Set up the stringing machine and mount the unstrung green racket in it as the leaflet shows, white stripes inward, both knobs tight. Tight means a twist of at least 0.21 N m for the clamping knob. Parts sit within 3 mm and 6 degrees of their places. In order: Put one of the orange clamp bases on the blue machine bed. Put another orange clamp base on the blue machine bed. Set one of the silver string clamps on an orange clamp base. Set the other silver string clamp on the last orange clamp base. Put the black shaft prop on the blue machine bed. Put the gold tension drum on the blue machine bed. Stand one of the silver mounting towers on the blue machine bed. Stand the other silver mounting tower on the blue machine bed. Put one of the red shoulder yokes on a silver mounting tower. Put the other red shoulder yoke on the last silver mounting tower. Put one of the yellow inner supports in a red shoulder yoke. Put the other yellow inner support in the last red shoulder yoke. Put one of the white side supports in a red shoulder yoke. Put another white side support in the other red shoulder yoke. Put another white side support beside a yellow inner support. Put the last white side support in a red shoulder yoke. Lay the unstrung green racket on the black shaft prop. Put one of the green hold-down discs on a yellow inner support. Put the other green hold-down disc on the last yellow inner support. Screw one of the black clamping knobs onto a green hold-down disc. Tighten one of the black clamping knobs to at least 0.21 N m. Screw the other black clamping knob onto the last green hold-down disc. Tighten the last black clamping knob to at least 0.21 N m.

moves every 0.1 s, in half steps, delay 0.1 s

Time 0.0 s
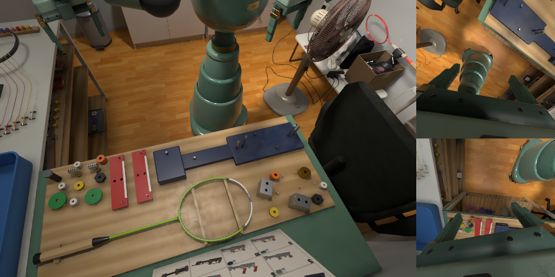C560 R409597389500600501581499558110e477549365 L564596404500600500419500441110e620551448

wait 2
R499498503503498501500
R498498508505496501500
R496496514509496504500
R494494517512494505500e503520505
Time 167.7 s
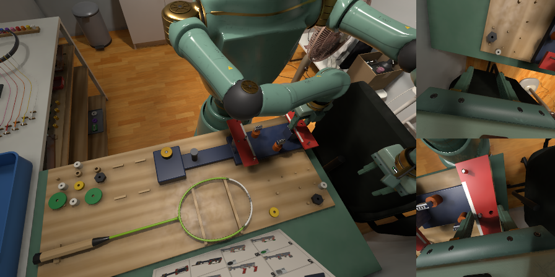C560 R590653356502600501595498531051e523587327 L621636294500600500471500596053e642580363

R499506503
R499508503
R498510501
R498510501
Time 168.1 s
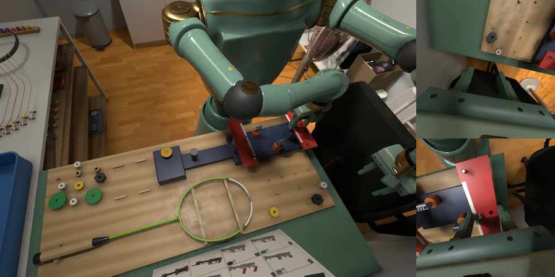C560 R590655356501600500595499531051e523588327 L621636294500600500471500596053e642580363

R500510500
R500510500
R498510501
hold
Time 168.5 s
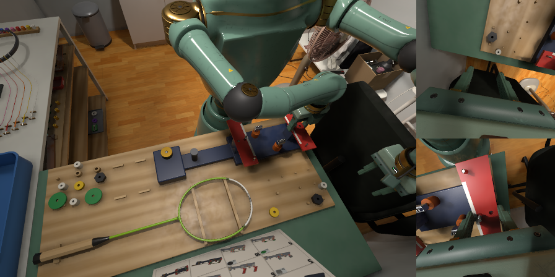C560 R590658356501600500595498531051e523590327 L621636294500600500471500596053e642580363

R498502501
hold
hold
R500498500
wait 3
R498500501500500500514
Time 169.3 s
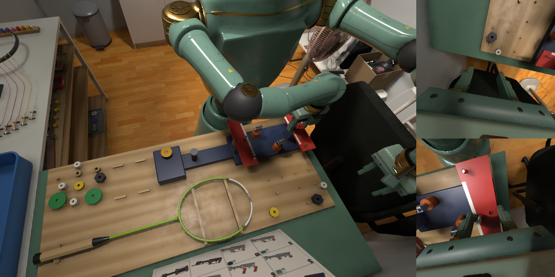C560 R590658356501600500595498531051e523590327 L621636294500600500471500596053e642580363

hold
hold
hold
R500494500
R497474495500502500500
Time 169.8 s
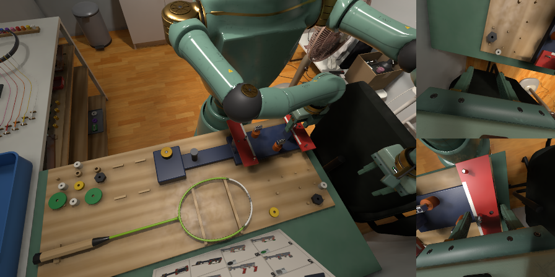C560 R590658356501600501595499531065e523590327 L621636294500600500471500596053e642580363

R493456483500506500500
R481456451500516500500
R469468418500526500500
R462484402500534500500
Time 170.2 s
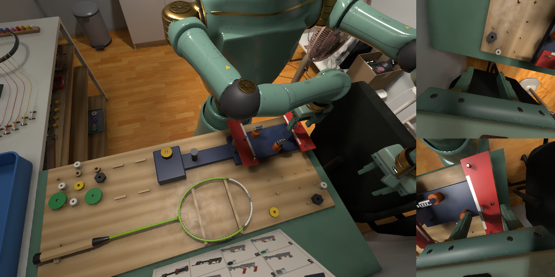C560 R587651349501600500597499523065e517584323 L621636294500600500471500596053e642580363

R460494398500538500481
R461502400500538500500
R463506404500538500500
R464510405501540502500e464514489
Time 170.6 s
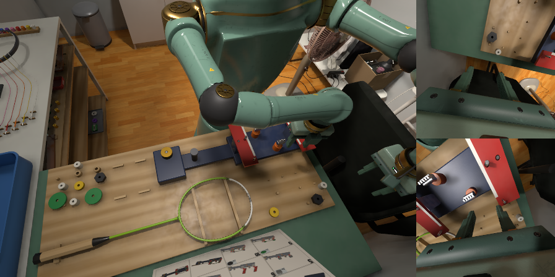C560 R580650328502600500600498497046e506584319 L621636294500600500471500596053e642580363

R464510405501540502500e470516492
R464512405498540501500
R465516407497538499500
R465524407498538501500
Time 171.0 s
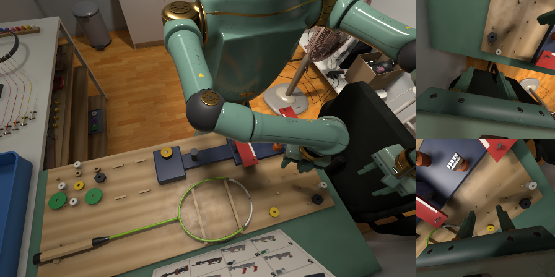C560 R573652307501600501595499468046e500587318 L621636294500600500471500596053e642580363

R466532409498540501500
R466546413498540501500
R469558421497536499500
R478566441497528499500
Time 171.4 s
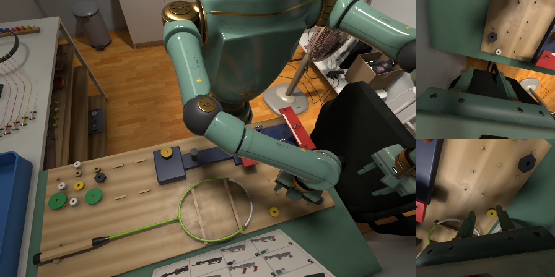C560 R566661288500600501582500443046e501593318 L621636294500600500471500596053e642580363

R488562468498518501500
R496544486498508501500
R500522496497504499500
R500508500
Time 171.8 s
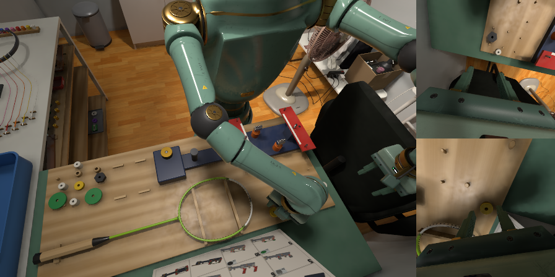C560 R564672282500600500575500433046e504599320 L621636294500600500471500596053e642580363

hold
hold
hold
hold
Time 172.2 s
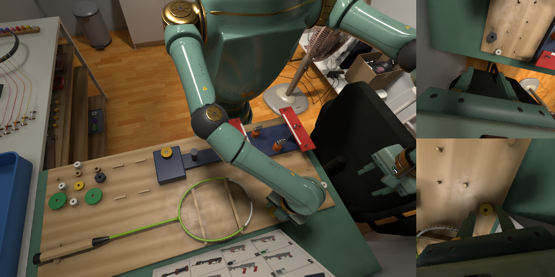C560 R564672282501600500574499433046e504600320 L621636294500600500471500596053e642580363

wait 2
R498500501
R498506501
R498510501
R498512501
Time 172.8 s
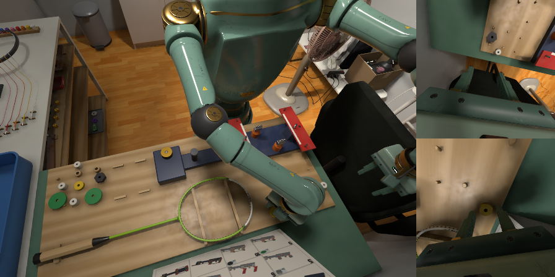C560 R564674281501600500574499433046e504600320 L621636294500600500471500596053e642580363

R498510501
R498510501
R500510500
R500510500
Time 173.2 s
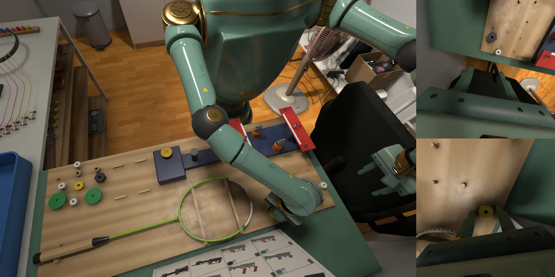C560 R564676281501600500574499433046e505602321 L621636294500600500471500596053e642580363

hold
hold
R501500502500500500460
R500500500500500500460
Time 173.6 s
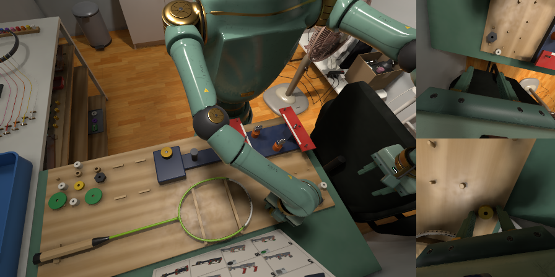C560 R564677281501600500574499433035e505602321 L621636294500600500471500596053e642580363

R501498502500500500465
R498498501
hold
hold
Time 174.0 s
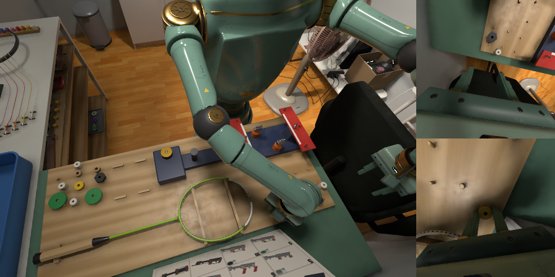C560 R564677281501600500574499433030e505602321 L621636294500600500471500596053e642580363

hold
R500478504
R503456512
R511440535
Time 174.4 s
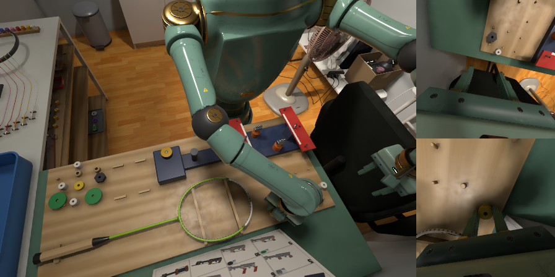C560 R564673282501600499574499433030e503599320 L621636294500600500471500596053e642580363

R520438562
R528444581
R530452591e490480494
R532460595
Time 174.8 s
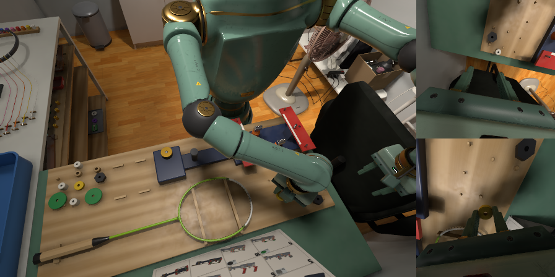C560 R569661297501600499574499433030e499593318 L621636294500600500471500596053e642580363

R533464597
R534464598
R532466599
R532468599
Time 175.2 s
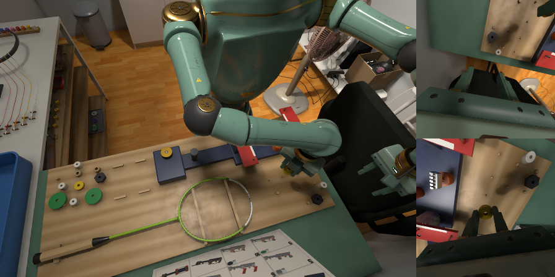C560 R575654317501600499574499433030e502590318 L621636294500600500471500596053e642580363

R534468598
R534468598
R534470598
R532474599e547500517
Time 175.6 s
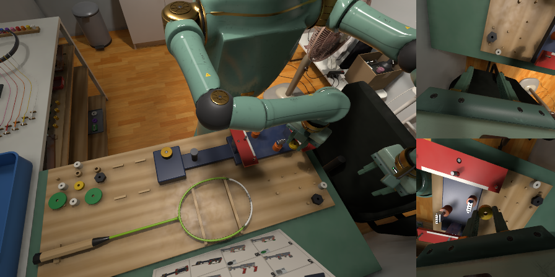C560 R581648338501600499574499433030e510586320 L621636294500600500471500596053e642580363

R532480595
R525496576
R517508553
R508510530
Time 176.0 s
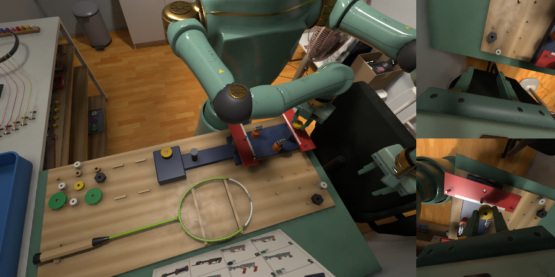C560 R586646353501600499574499433030e519588324 L621636294500600500471500596053e642580363

R504506514
hold
hold
hold
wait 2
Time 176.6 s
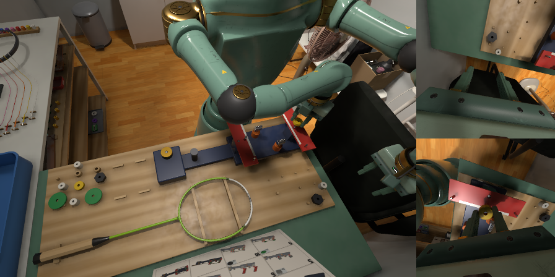C560 R587647355501600500574499433030e520588325 L621636294500600500471500596053e642580363

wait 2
R501500502502500499500
R500506500503500498500
R502510499505500497500
R502512499
R500510500
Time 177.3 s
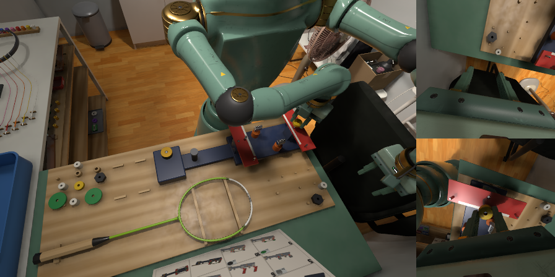C560 R587649355502600503574500433030e519591324 L621636294500600500471500596053e642580363

R498510501
R499510503
R498512501
R500512500
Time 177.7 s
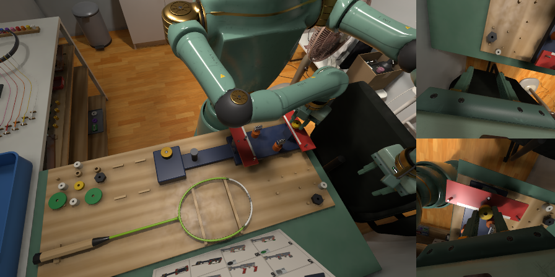C560 R587651355502600503574500433030e519592324 L621636294500600500471500596053e642580363

R500512500
R498512501
R498510501
R498510501
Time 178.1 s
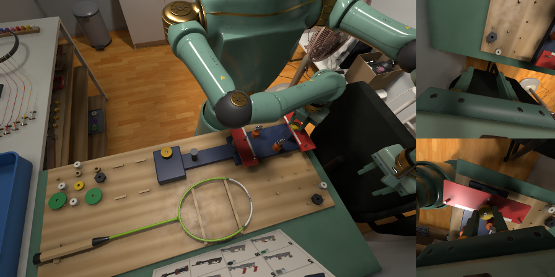C560 R587654355503600503574500433030e519594325 L621636294500600500471500596053e642580363

R498512501
R498510501
hold
hold
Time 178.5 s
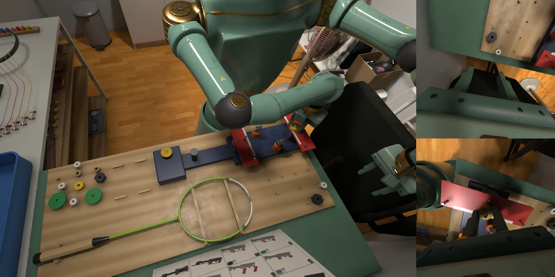C560 R587655355502600503574500433030e519594325 L621636294500600500471500596053e642580363

R500500500
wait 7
R500500500500500500514
hold
R499496503
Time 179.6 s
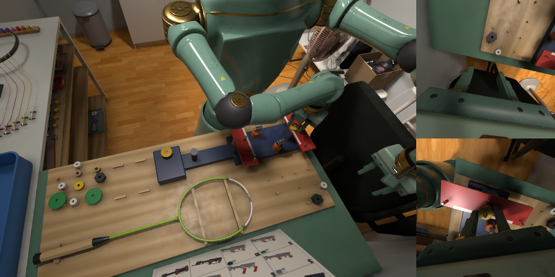C560 R587655355502600503574500433044e519594325 L621636294500600500471500596053e642580363

R495478503
R488454500
R455446489500506500500
R415452477500512500500
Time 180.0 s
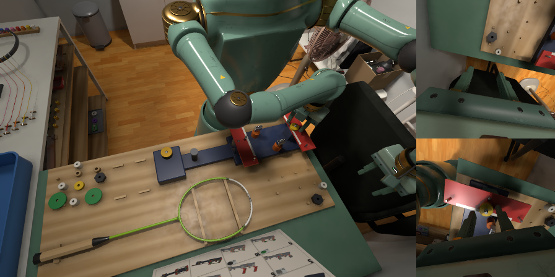C560 R585649355503600503574500433044e515590323 L621636294500600500471500596053e642580363

R384470470500518500500
R373486467501520502500e374500469
R367498466502524503500e364510479
R367504466502526503500
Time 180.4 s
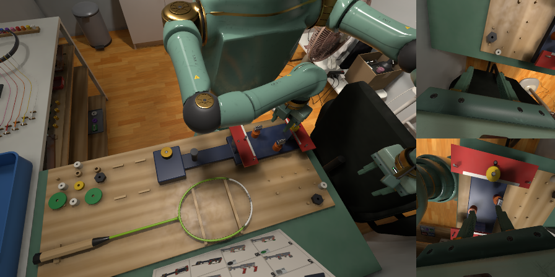C560 R562644348503600502565500424044e490589316 L621636294500600500471500596053e642580363

R367510466501528502500
R365514467499530503500
R365516467500530504500
R365516467500530504500
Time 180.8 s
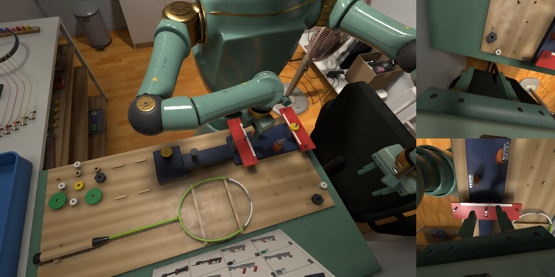C560 R535646340503600502548500412044e459589320 L621636294500600500471500596053e642580363

R365516467502530503500
R367516466501530502500
R367516466499530503500
R366516468500530504500
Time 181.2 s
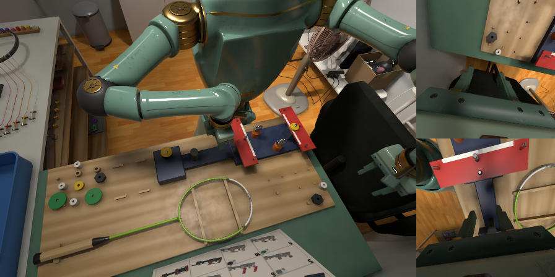C560 R508649332503600502528501404044e430589336 L621636294500600500471500596053e642580363

R366516468500532504500
R365518467499532503500
R365518467499530503500
R365516467499530503500
